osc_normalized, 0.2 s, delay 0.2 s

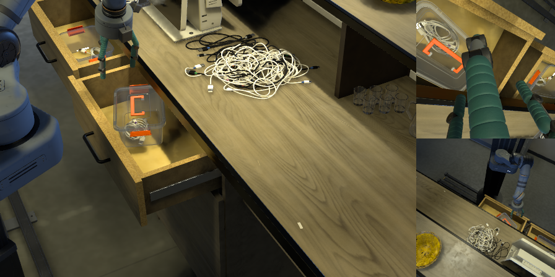R 567 240 234, 6 26 -96, -73 67 13, 96. Base. Camera -470 -1042 1235, 58 52 -62, 65 -76 -3

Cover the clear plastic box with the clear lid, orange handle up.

[-0.004, -0.004, 0.032, 0.043, -0.005, -0.004, -0.50, 0.000, 0.000, 0.000]
